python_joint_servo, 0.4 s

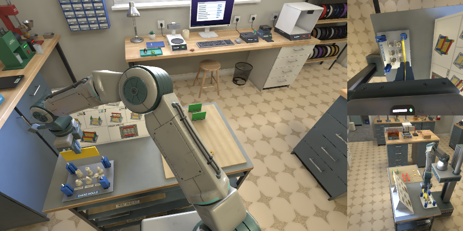R joints -25 48 42 81 -33 64 -21, 438 458 171, 0 0 -100, 100 6 0, 3. Torso joints 593. Base. Camera 4 139 747, 70 -10 -71, -15 -99 0
arm.servo_j([-0.441, 0.830, 0.732, 1.415, -0.579, 1.120, -0.369])
arm.gripper.move(0.003)
torso.move(0.593)
base.move(0.000, 0.000, 0.000)

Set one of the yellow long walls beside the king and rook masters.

arm.servo_j([-0.432, 0.848, 0.747, 1.426, -0.605, 1.105, -0.353])
arm.gripper.move(0.000)
